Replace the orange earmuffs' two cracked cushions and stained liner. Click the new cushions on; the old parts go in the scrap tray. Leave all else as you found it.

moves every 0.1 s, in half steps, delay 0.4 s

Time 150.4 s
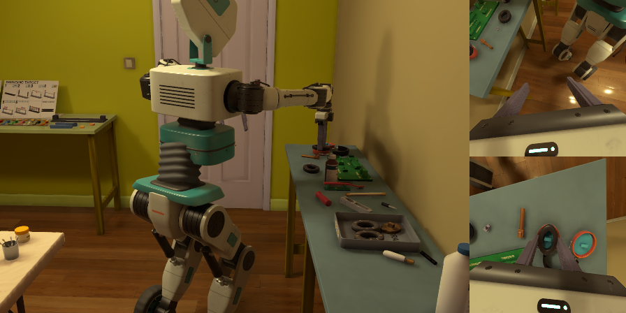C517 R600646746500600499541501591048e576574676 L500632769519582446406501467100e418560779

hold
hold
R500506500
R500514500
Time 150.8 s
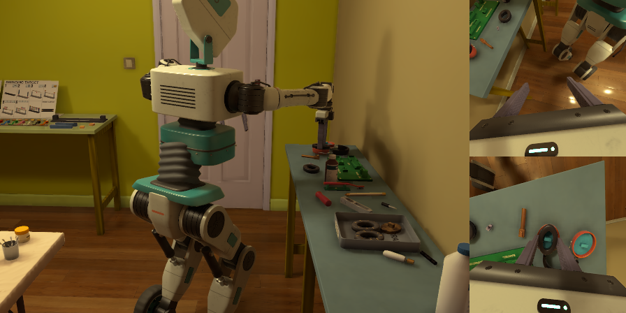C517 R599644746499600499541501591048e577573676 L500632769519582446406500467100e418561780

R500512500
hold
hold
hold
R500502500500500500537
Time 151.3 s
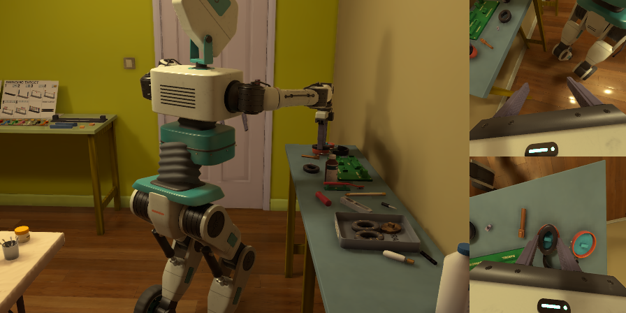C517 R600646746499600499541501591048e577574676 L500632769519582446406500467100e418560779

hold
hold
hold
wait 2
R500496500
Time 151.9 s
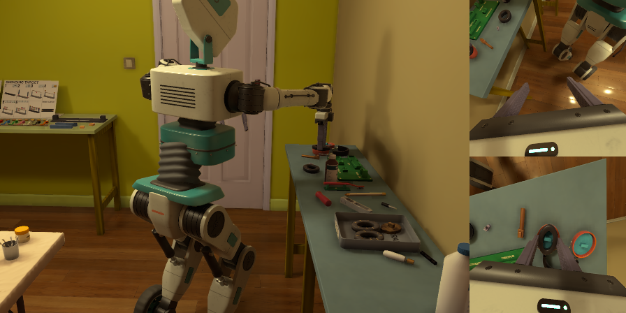C517 R600646746500600499541501591049e577574675 L500632769519582446406500467100e418560779

R498480499
R498462493500498503500
R493456467500490507500
R484462435498480513500
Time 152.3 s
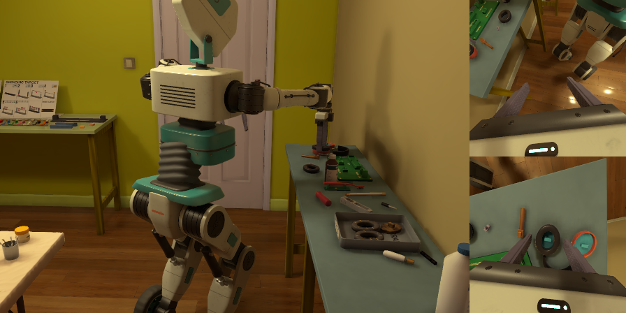C517 R600646746500600499541501591085e577574675 L500632769519582446406500467100e418560779

R478470413498474519500e543488417
R472478401499470522500e540490407
R471484393500468523500e534500405
R471486393499468524500
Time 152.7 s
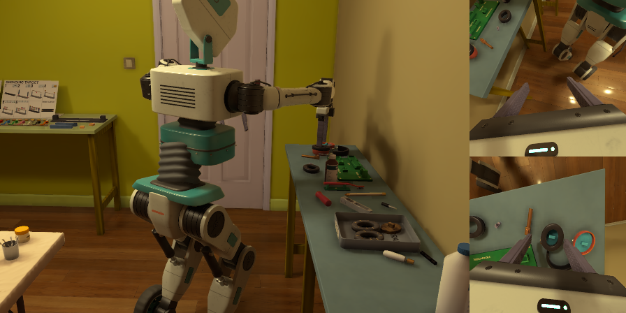C517 R598639741497600499536502593085e579571672 L500632769519582446406500467100e418560779

R472488394501468526500
R471494393502468524500
R471498393505470524500
R472504398505472524500
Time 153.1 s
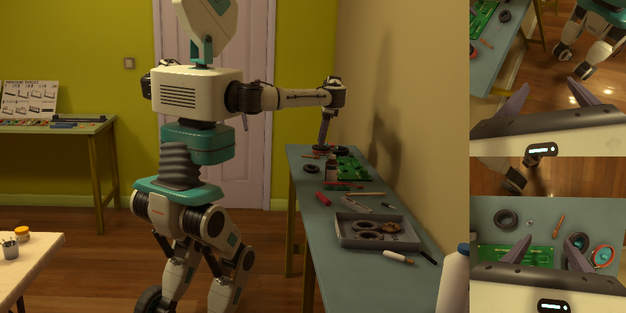C517 R592634720482598497513506599085e588570651 L500632769519582446406500467100e418561779

R479516422503478520500
R487526450502484514500
R492518477
R498506493
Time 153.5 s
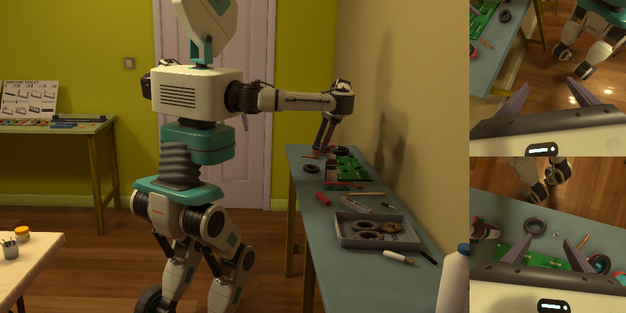C517 R586633697467594494489502599085e590571631 L500632769519582446406500467100e418560779

hold
hold
hold
hold
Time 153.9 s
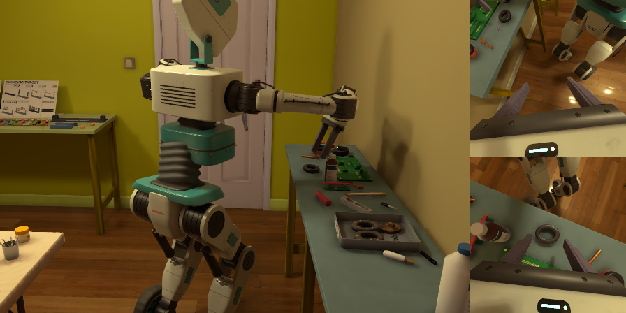C517 R584636688460591492480499598085e589573621 L500632769519582446406500467100e418560779

R494512498500500500523
R490526497500502500500
R488530496
R487530498500502500500
R487532498500502500500
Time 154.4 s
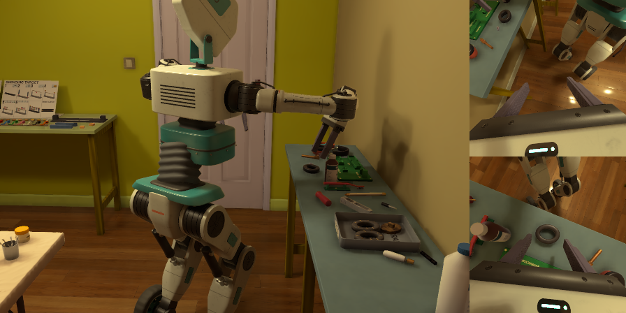C517 R584636688460591492480500598085e589573621 L500632769519582446406500467100e418560779

R485534496500502500500
R485534496
R487532498
R491520498
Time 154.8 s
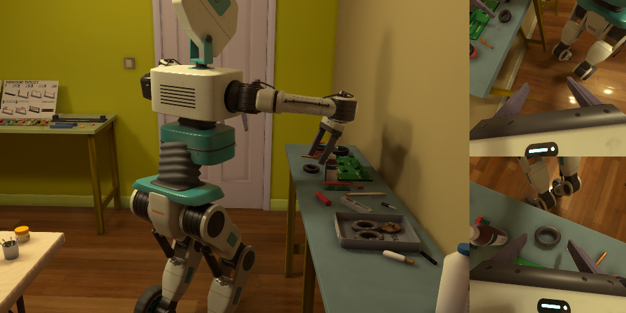C517 R582641687460591492481500598108e589575620 L500632769519582446406500467100e418560779

hold
hold
hold
R500498500500500500460
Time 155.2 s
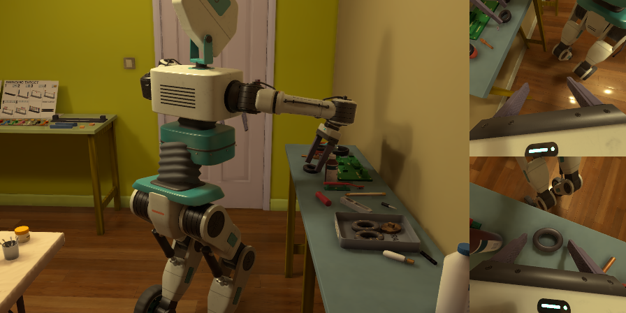C517 R578650686460591493482500598108e589577619 L500632769519582446406500467100e418560779

R500500500500500500460
R500500500500500500460
R500500500500500500460
R500500500500500500469
hold
R502486501
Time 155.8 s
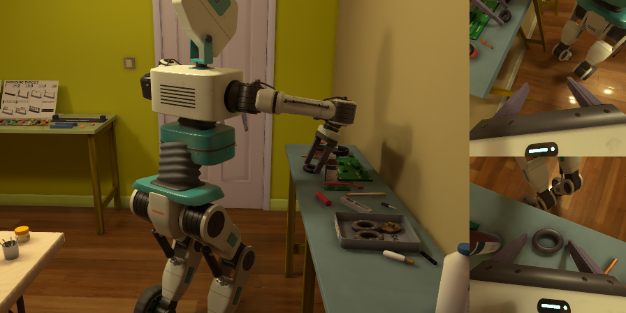C517 R578650686460591493482500598106e589577619 L500632769519582446406500467100e418560779

R500462503498502499500e502484501
R503444512497508498500e504476505
R509442524496518495500
R515452536496526492500
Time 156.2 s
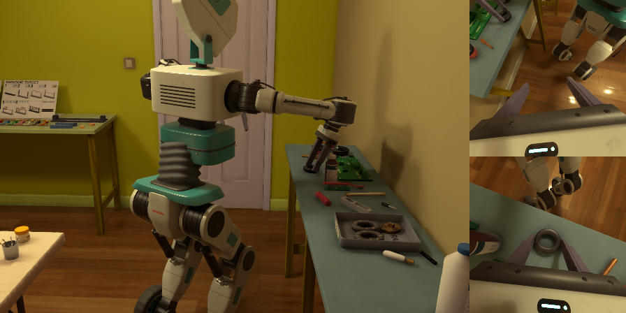C517 R578650686460591493482500598068e589577619 L500632769519582446406500467100e418560779

R516466542494530491500
R516480545493534490500
R518488546496534489500
R518494546498534489500
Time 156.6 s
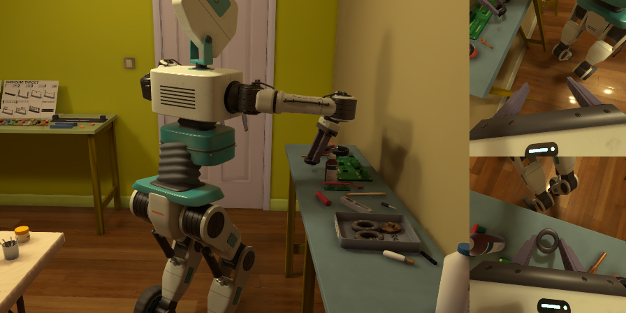C517 R579640689462592494489502599059e589574620 L500632769519582446406500467100e418561779

R519494547498536489500
R518494546497536490500
R519496544499534492500
R519496544499534492500
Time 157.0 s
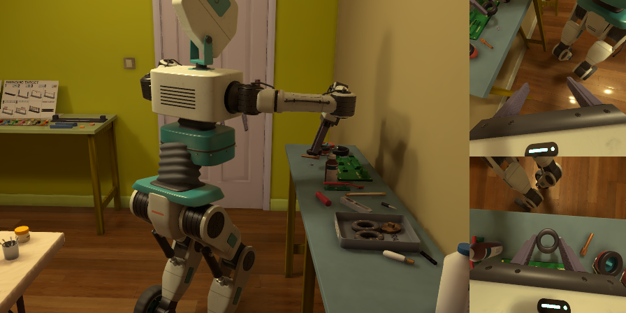C517 R582635699468595498514506599059e590572626 L500632769519582446406500467100e418561779

R518496546499536492500
R518494546500536493500
R518494546500534493500
R518494546502534494500
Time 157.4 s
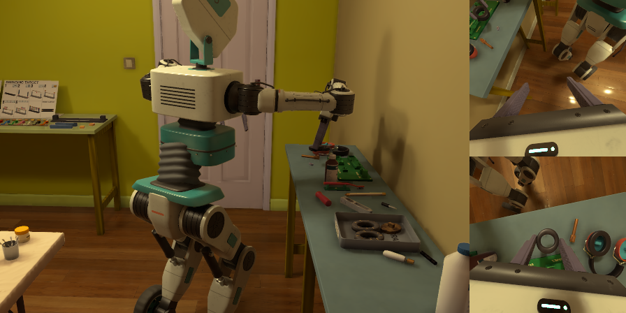C517 R587634709475597504540506592059e590571632 L500632769519582446406500467100e418561779

R518496546502536494500
R519494544502536494500
R518494546505536494500
R518494546506536495500
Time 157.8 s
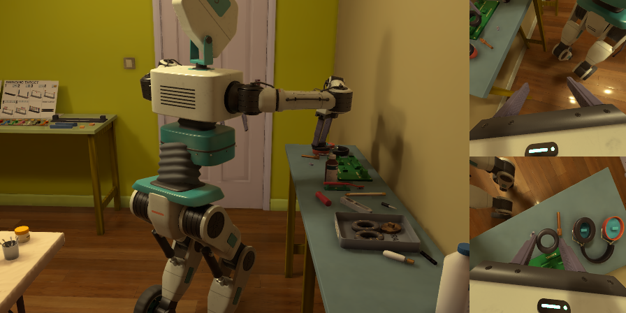C517 R591633719482598509563504577059e590570639 L500632769519582446406500467100e418561779

R518494546505534496500
R518492546505534496500
R518494546505536496500
R519494544507536498500
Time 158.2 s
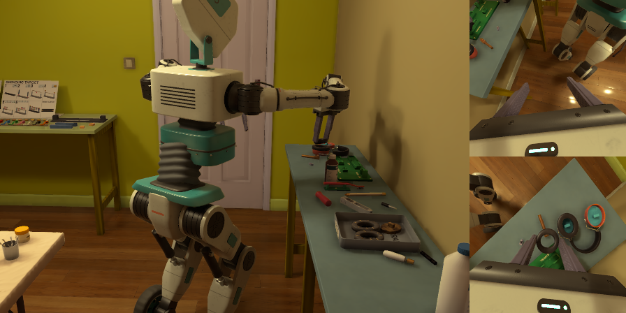C517 R595631729490598515582500557059e589569645 L500632769519582446406500467100e418561779

R519494544507534498500
R518492546507534498500
R516494545508536499500
R518494546510536497500
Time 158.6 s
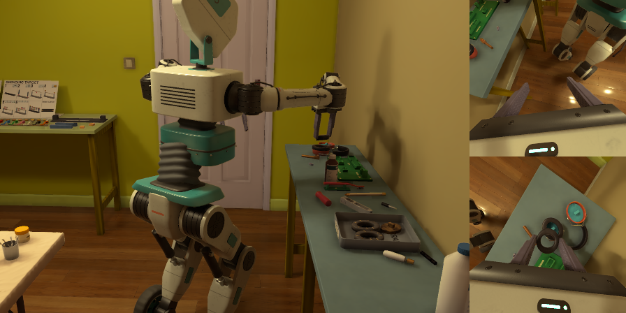C517 R599630739497598520594496533059e588569652 L500632769519582446406500467100e418561779

R518494546511534498500
R518494546510534500500
R519496544512534501500e487492530
R518500546513534500500
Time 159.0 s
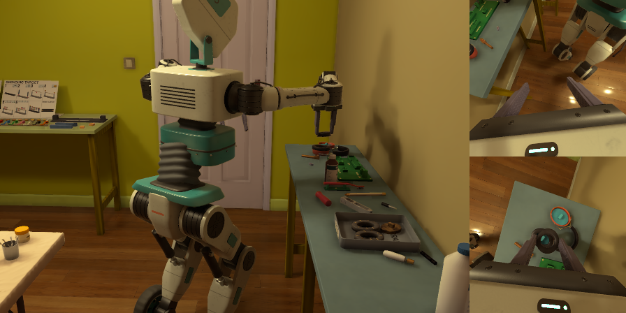C517 R602629749504597525600494506059e586568658 L500632769519582446406500467100e418561779

R518504546513534500500
R516520542512530501500
R515538534512526501500
R510548523507518500500
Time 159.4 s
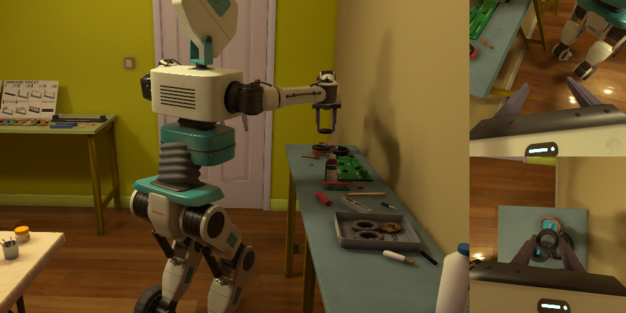C517 R606628758510595530598495483059e583568665 L500632769519582446406500467100e418560779

R506548512504508501500
R502536504
R500516500
hold
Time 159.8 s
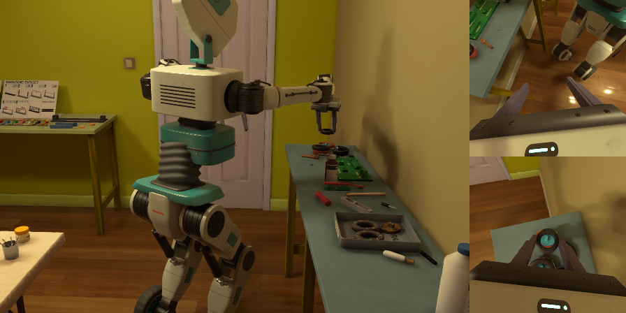C517 R610630767517592535591498460059e579570672 L500632769519582446406500467100e418560779

hold
hold
R500510503498504499500
R500522503498506499500
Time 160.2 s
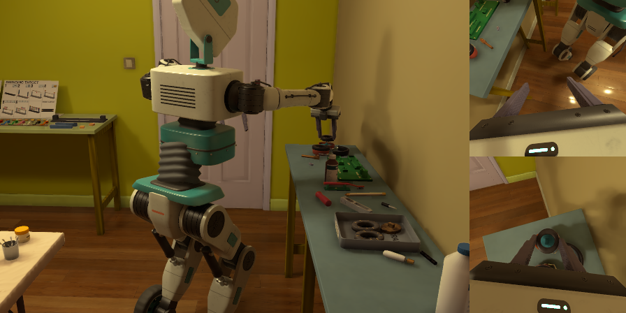C517 R611639770519591536589500454059e578574673 L500632769519582446406500467100e418560779

R499526502
R500522500
R500522500
R498528499
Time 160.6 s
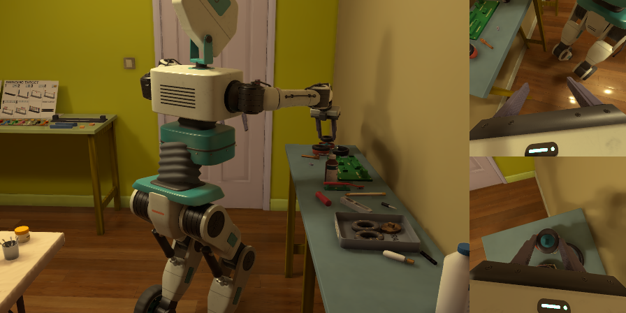C517 R611641770520591535588499452059e578574673 L500632769519582446406500467100e418560779

R500540497
R500542497
R498544496
R498540496
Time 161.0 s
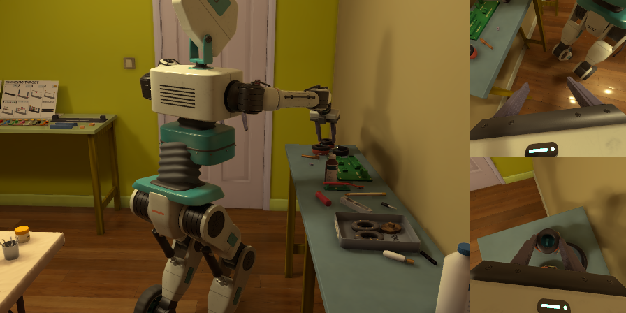C517 R611644770521591536587499452059e577576674 L500632769519582446406501467100e418560779

R499524494
R499506494
R498494496
R500486497
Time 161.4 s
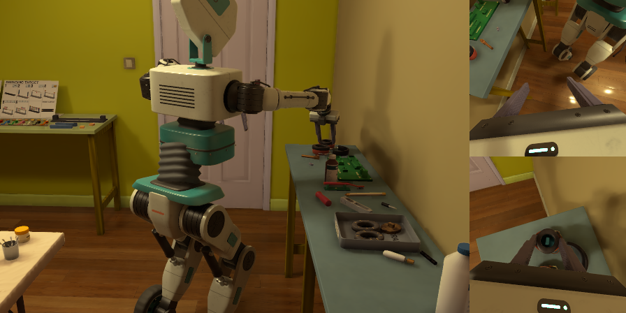C517 R611645771521591537588499452059e577577674 L500632769520582446406501467100e418560779

R500484500
hold
hold
hold
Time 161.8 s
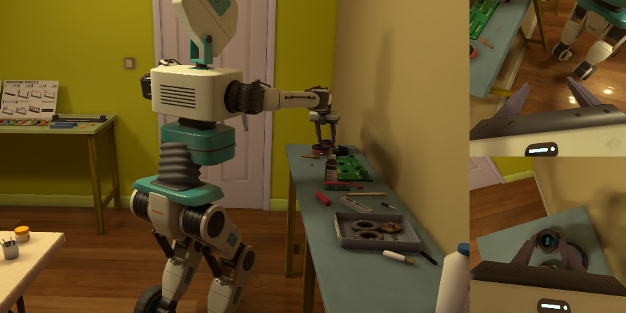C517 R611645770520591535588499452059e578576674 L500632769519582446406500467100e418561780

R500506500
R500514500
R498512499
hold
hold
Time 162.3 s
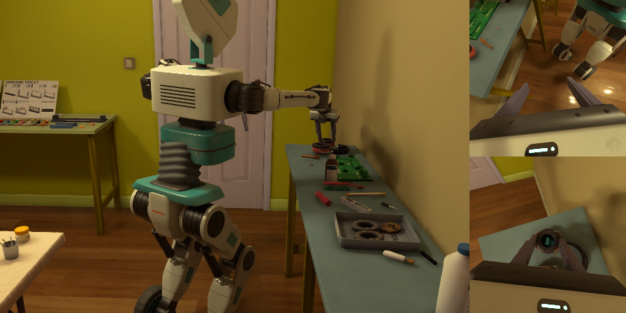C517 R611643770520591535588499452059e577575674 L500632769519582446406500467100e418560779

hold
R501502498497500500500
R501502498497500500540
R501502498497500500540
R498502499500500500540
R498502499500502500540
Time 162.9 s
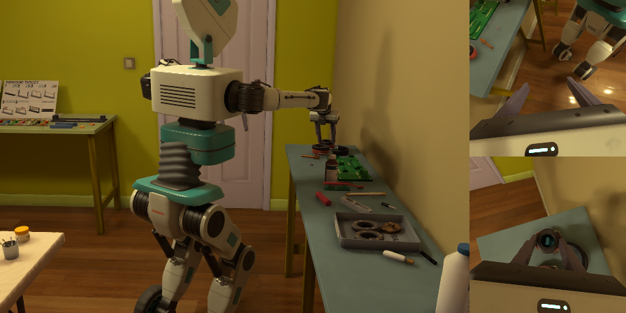C517 R611645770520591536588500452059e577576674 L500632769519582446406500467100e418560779

R500502500497500500535
hold
R500496500500500500500
R501476498
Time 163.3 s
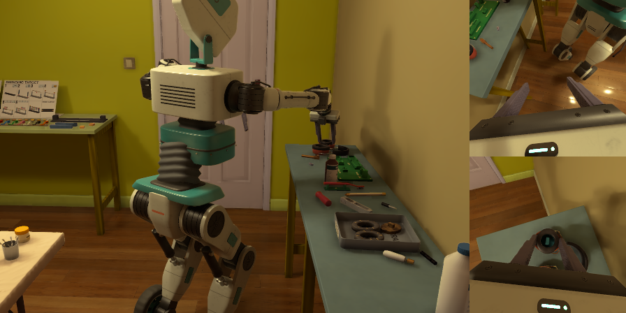C517 R611645770520591536588500452065e577576674 L500632769519582446406500467100e418560779

R500452500
R499426502
R500412500
R500422500
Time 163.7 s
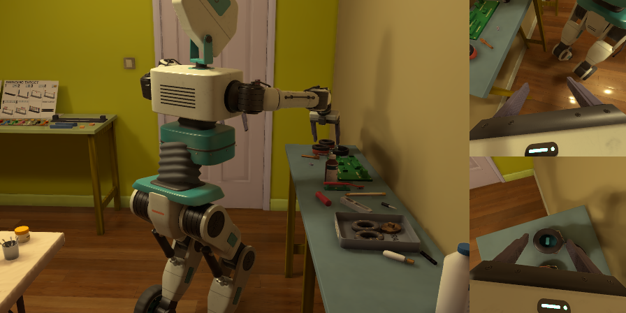C517 R611645770520591535588499452100e577576674 L500632769519582446406500467100e418560779

R498444499
R500472500
R500490500
hold
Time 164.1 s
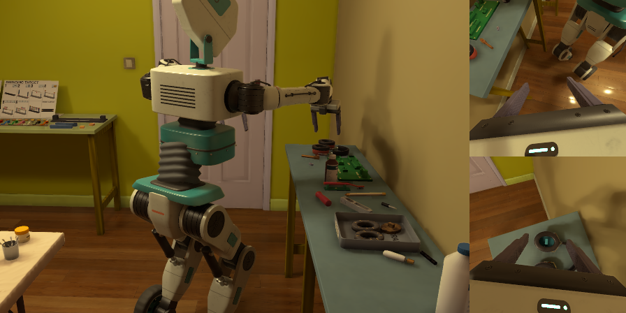C517 R611633770520591535587499452100e578569674 L500632769519582446406500467100e418560779

hold
hold
hold
R500502500
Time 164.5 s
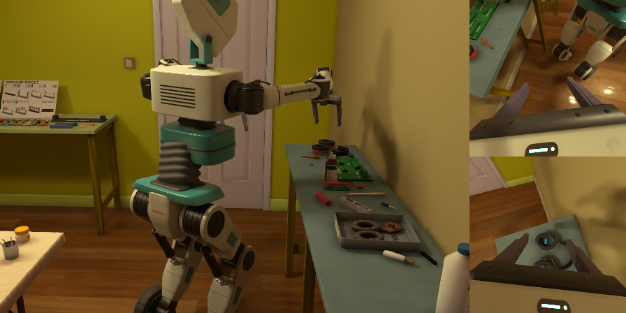C517 R611623770520591535587499452100e578566674 L500632769519582446406500467100e418560779

hold
R500502500
hold
hold
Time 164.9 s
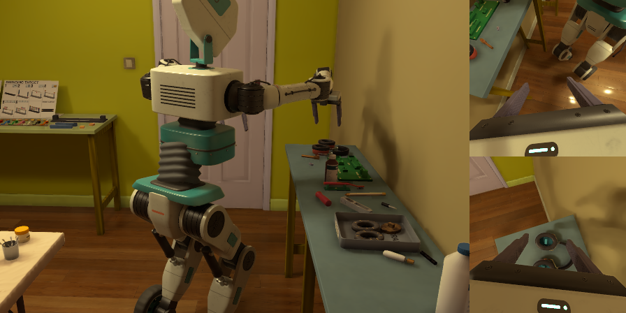C517 R611623770520591535587499452100e578566674 L500632769519582446406500467100e418560779

hold
hold
hold
hold
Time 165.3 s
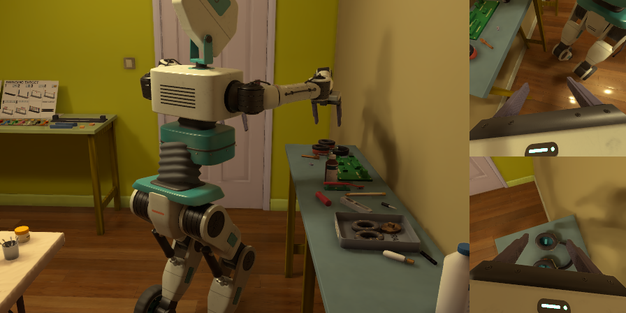C517 R611623770520591535587499452100e578566674 L500632769519582446406500467100e418560779

done
